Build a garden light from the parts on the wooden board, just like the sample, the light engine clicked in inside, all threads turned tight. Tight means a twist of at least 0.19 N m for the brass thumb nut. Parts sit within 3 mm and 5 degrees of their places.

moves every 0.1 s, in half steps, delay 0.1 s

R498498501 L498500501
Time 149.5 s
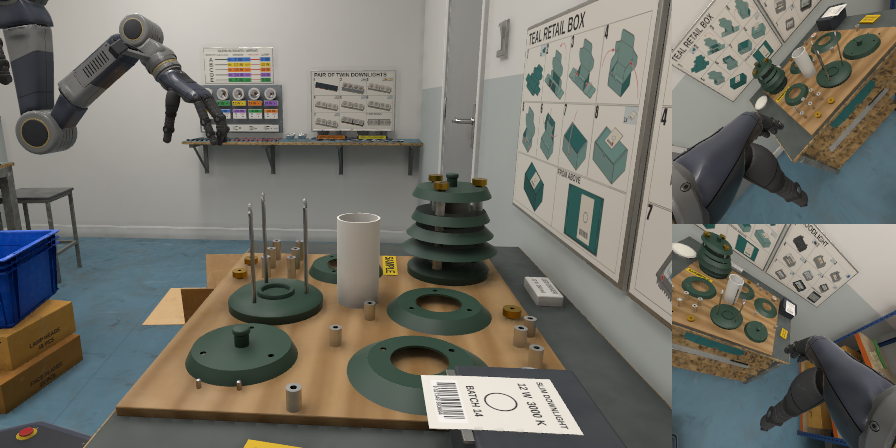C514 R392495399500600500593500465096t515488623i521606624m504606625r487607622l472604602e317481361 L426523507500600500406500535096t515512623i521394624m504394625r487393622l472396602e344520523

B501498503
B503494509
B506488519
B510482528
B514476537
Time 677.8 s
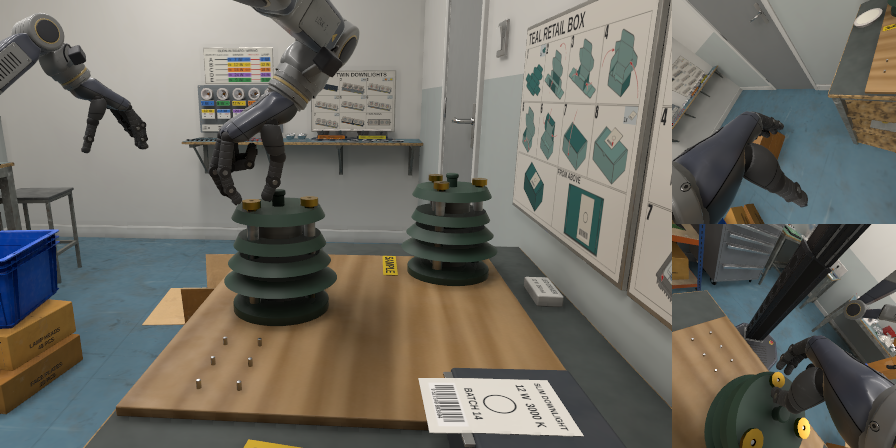C514 R471534417500600500404500471026t515526624i524568625m506567625r490540566l479539560e483471356 L386526510500600500430500428096t515512623i521394624m504394625r487393622l472396602e339524441

R497514495
R498510497i500495500m500496500
Rt500499500i500499500m500501500e501494502
R496502498500504500500t502516495i499493497m500493497r500500499l500500499
R497504499500514500500t504532487i497485494m499486493r500500497l500500497
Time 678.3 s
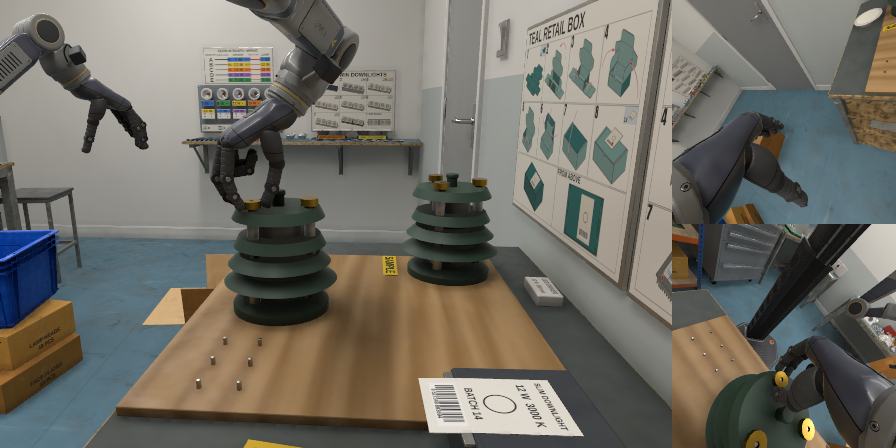C514 R471536417500600500404500472021t515527624i524563625m506564625r490540566l479539559e482471356 L386526510500600500430500428096t515512623i521394624m504394625r487393622l472396602e339524441

R497504499500528500500t506543478i497480491m499480490
R496504498500540500500t506541479m499482491r500500497
R497502499500546500500i496480492m499481491r500500497l501501498
R498502501502546499500i495483494l501501498e488510460
R497502502502530499500t505539480i496483493r500500497l501501498
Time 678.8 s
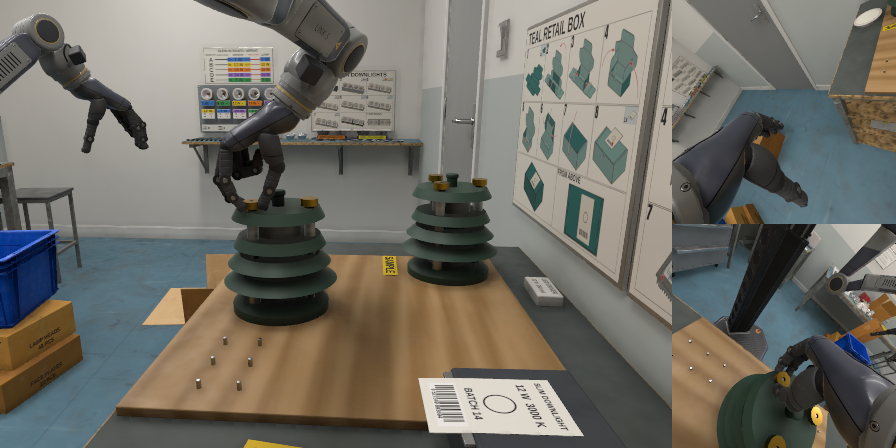C514 R471537416500600499400500504014t516532623i523560624m503562624r490540561l479540556e481474349 L386526509500600500430500428096t515512623i521394624m504394625r487393622l472396602e339524441

Rl500500498
Rt502536481r500501497l500500498
Rt500533484i497487494l500500498
R498500504500508500500t498530486i497488495m504483492l500501498
R498502504500544500500t497528487i497489495r499501498
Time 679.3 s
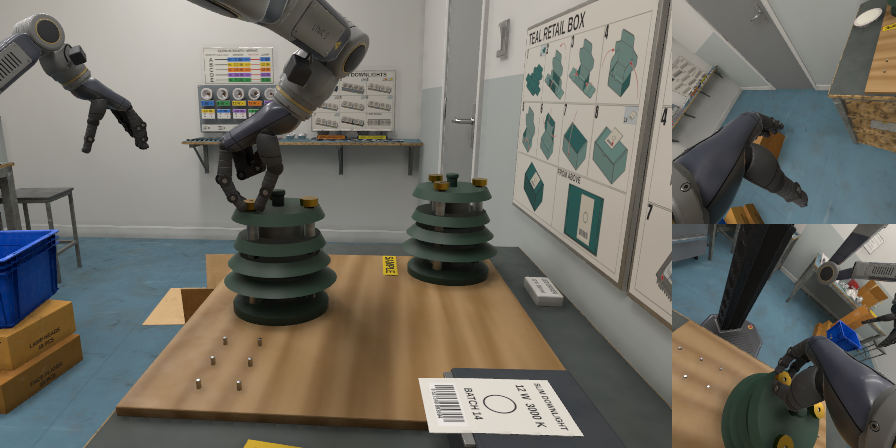C514 R471537416499600500401499513010t519534623i523558624m501562624r490541558l479541553e479475345 L386526510500600500430500428096t515512623i521394624m504394625r487393622l472396602e339524441

R498502504501574497500t497527488i498489496m503484493l500501499e470518433
R498500504501556497500t497526488i498490496m501485494r500501499
Rt499525489i498492497m501483493r500502499
Rt500524490i498493497
Ri498494498
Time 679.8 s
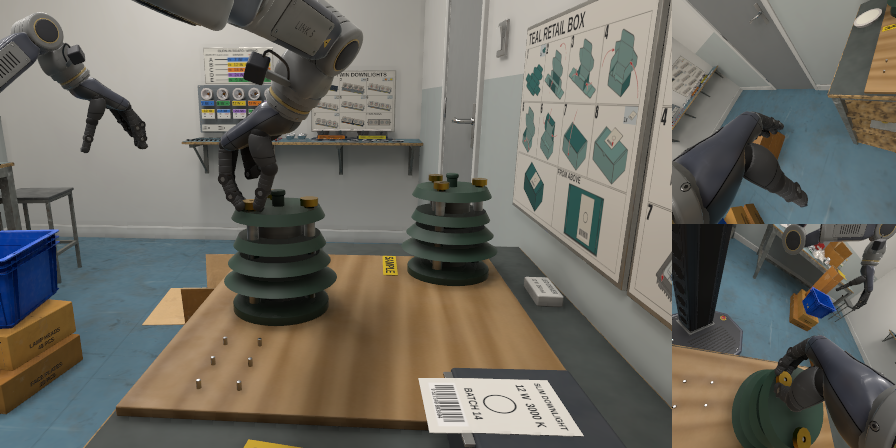C514 R471537416500600499412500548012t514533623i524557624m506565625r490543556l478542551e475477335 L386526509500600500430500428096t515512623i521394624m504394625r487393622l472396602e339524441

R502502506502506499500t501525490
R502502503502532499500
R502502503502554499500
R502502503500540500500t503526489i498493497m498481492e482504469
R505502504499516498500
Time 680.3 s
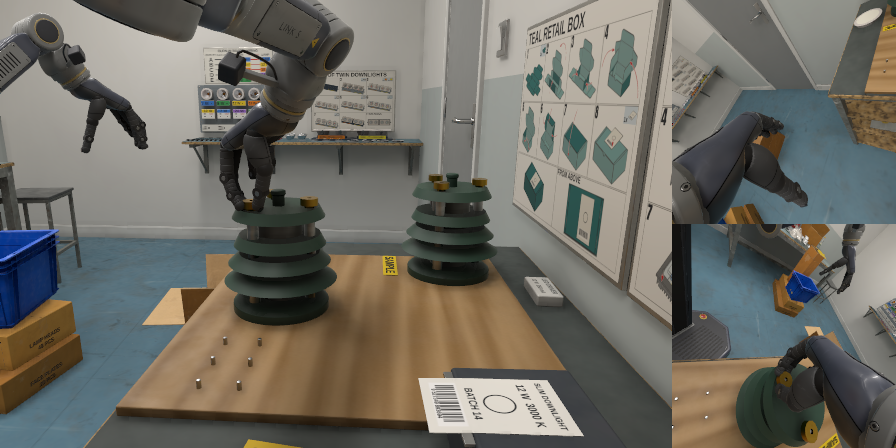C514 R470537416499600500427499568012t510533623i523555623m508566625r490543556l478542551e471480329 L386526509500600500430500428096t515512623i521394624m504394625r487393622l472396602e339524441

Rt507526490i499496498
Rm499480491
Rt507527489m499479491
R504500502t505520492m499484493
R504498502t501507498i499498499m500494498
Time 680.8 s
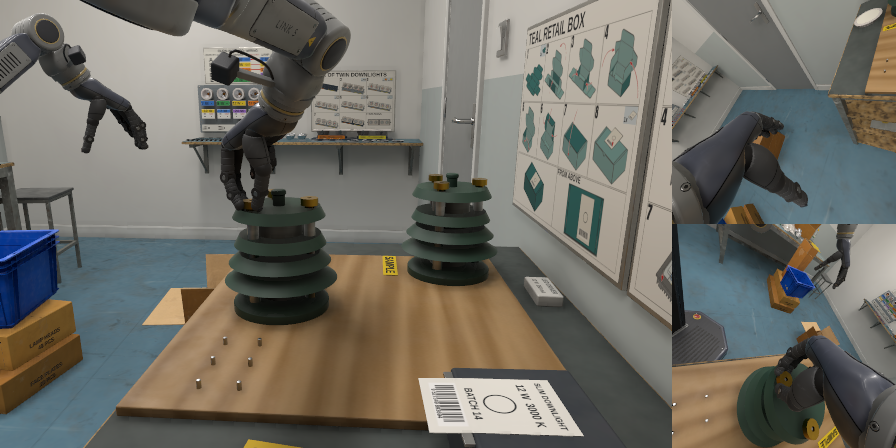C514 R470537417499600500429499570012t511533623i524556623m506566625r490543556l478542551e471479328 L386526510500600500430500428096t515512623i521394624m504394625r487393622l472396602e339524441

R506494501t499499500i500501500m500501500
Rt499498500i500502500m500502500
Rt500496500i500503500m500502500
Rm500502500
Rt500497500i499502500
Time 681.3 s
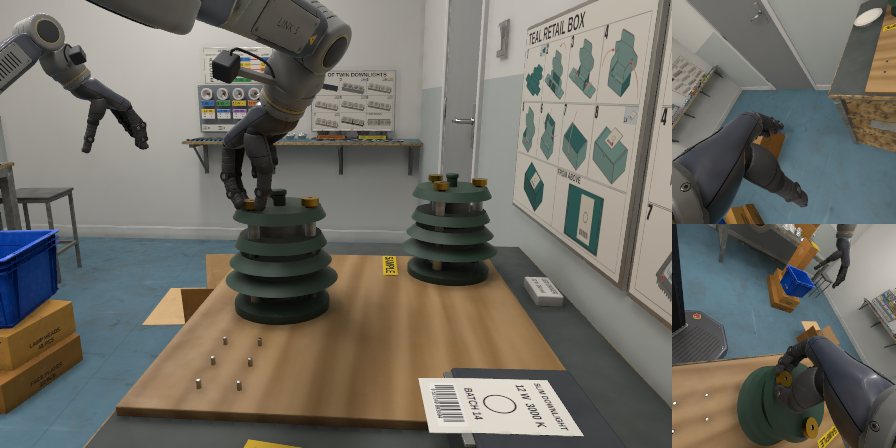C514 R471536417499600500429500570019t511530623i524560624m506570625r490543556l478542551e471479328 L386526510500600500430500428096t515512623i521394624m504394625r487393622l472396602e339524441

hold
R500498500i499499499m500499500
R500498500500490500500m500497500
R500496500500456500500
R500496500502424499500i500497499
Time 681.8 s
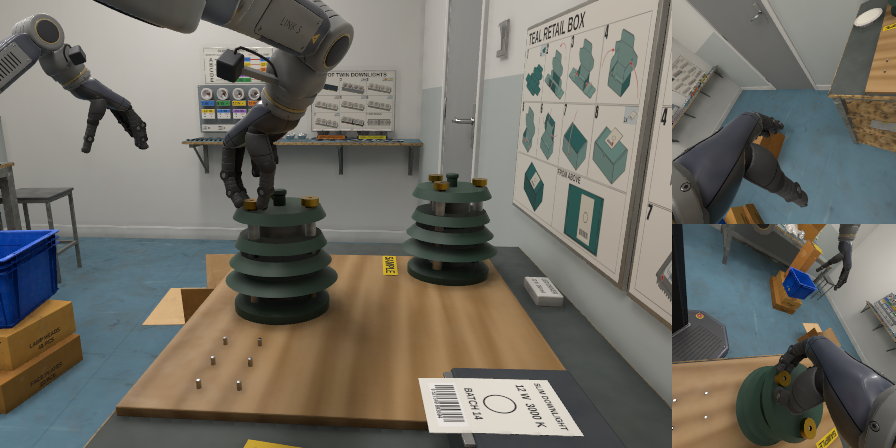C514 R471536417500600500424500565023t511528623i524563624m506569626r490543556l478542551e472479329 L386526510500600500430500428096t515512623i521394624m504394625r487393622l472396602e339524441

R498496501500410500500m500498499e543476584
R497494499500414500500i500497499m500498499
R497494499500446500500i499498499
Ri499500500
Rt500499500i500502501
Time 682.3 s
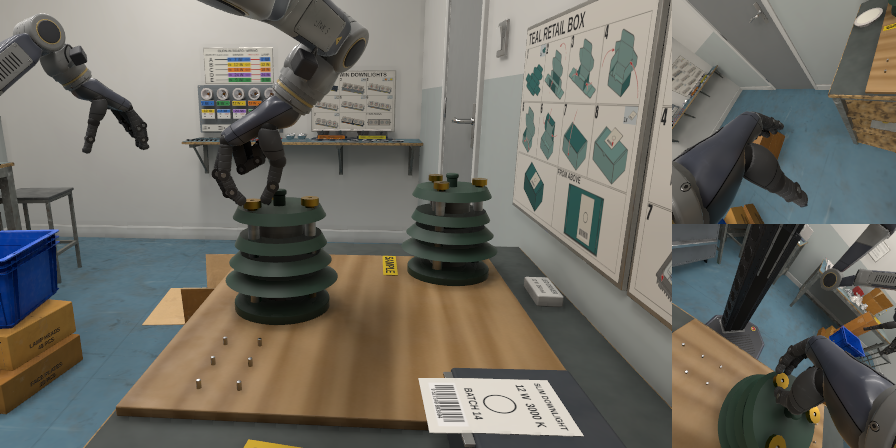C514 R471535417500600500400500505020t511528623i523559623m506567625r490543556l478542551e480474346 L386527510500600500430500428096t515512623i521394624m504394625r487393622l472396602e339524441

Rm500501500
Rt502499500i501504501r500498504l500498502
R498502501t504501502i500501502m500497501r500497510l501497508
R498504504t504502502l501498508
R496504505t502503501i500498501m500496500r500499506
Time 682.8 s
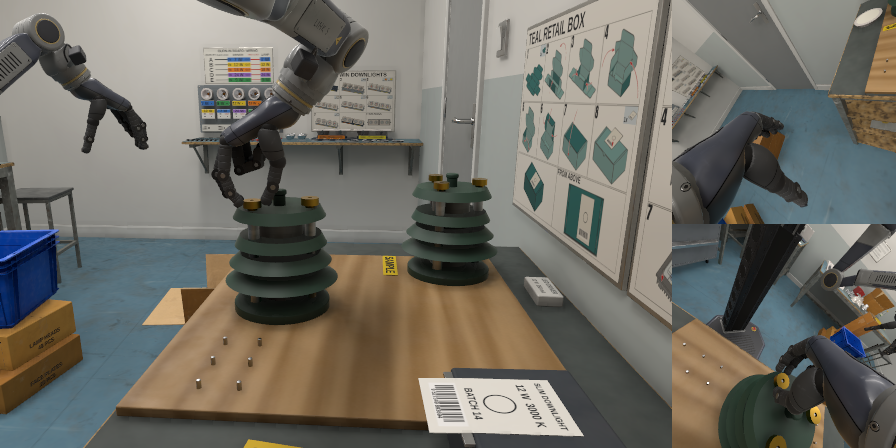C514 R471535417500600500400500506022t513527624i524563625m506566625r490540562l479539556e480474347 L386526510500600500430500428096t515512623i521394624m504394625r487393622l472396602e339524441

Rt501505500i500497500m500500499
R498500501t502517495i499492498m500492497r500500499l500500499
R498502501500506500500t504532487i498485494m499484493r500500497l500500497
R497504499500514500500t505540479i497481491m499479490e499498491
R497504499500526500500t504534484i497485493m499482492r500500497l501501497
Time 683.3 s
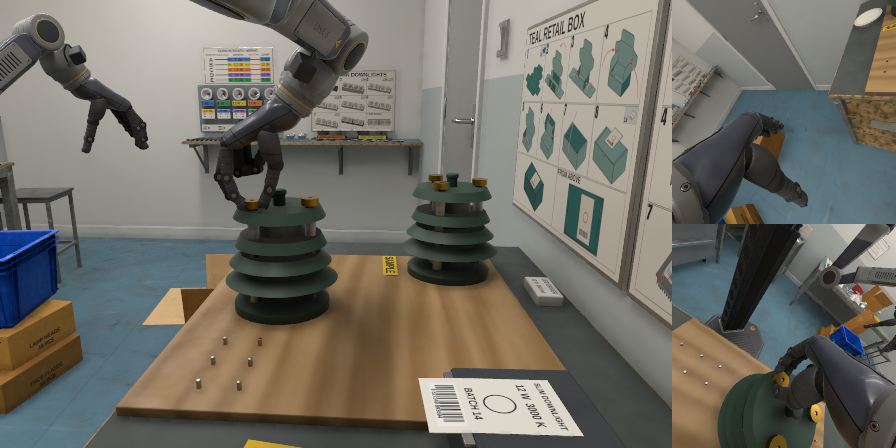C514 R471536418500600500400500509015t515531624i524559625m506564625r490540564l479539557e480475347 L386526510500600500430500428096t515512623i521394624m504394625r487393622l472396602e339524441

R496504501500538500500t505536483i496484493m499480491r500500497
R496504501500548500500t506535484i496485494l501501498
R497504499500548500500t507533485i497487495m500482492r500500497l500500498
R497502502500530500500t508530488i497488496m501483493l500500498
Rt509527489i497490496m501485494r500501497l500500498
